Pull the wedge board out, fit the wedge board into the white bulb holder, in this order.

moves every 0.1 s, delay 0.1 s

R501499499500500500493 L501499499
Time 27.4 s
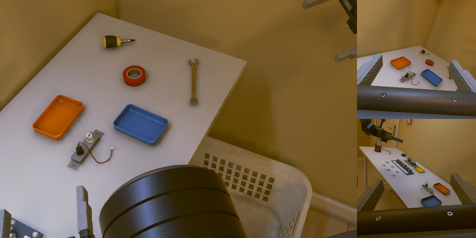C551 R568631402409507460460468586110e648588363 L452645323481507598595478520110e502573276

R496501498499501499500
R490504495497503499486
R479507492495506498500 L500500499
R469511490492508496480
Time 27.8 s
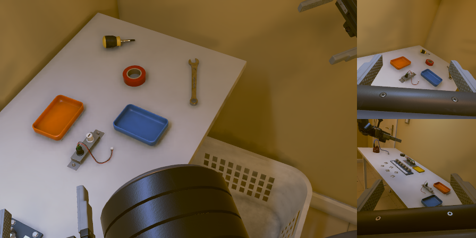C551 R565633401407507463462471588105e647588363 L453644323481507598595478520110e503573276

R461514489491509494500
R455516490490511493493
R453516491491511493500
R453517491491511493493
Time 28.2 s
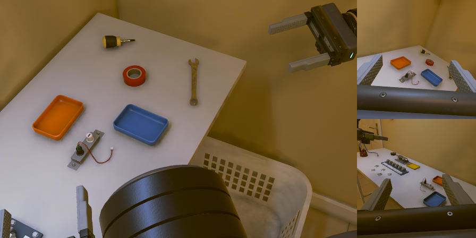C551 R544640397404511476475488596083e642586363 L452645323481507598595478520110e503573276

R453517492492510492500
R454517493493510492493
R453517494493510492500
R454517494494510492493
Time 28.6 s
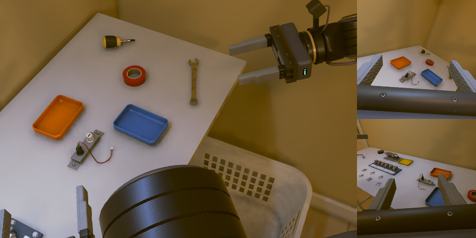C551 R524648394403520488488502599069e633587367 L452645323481507598595478520110e503573276

R453518495495509492500
R454518495496509492493
R454518495496509492500
R454519495496509492493
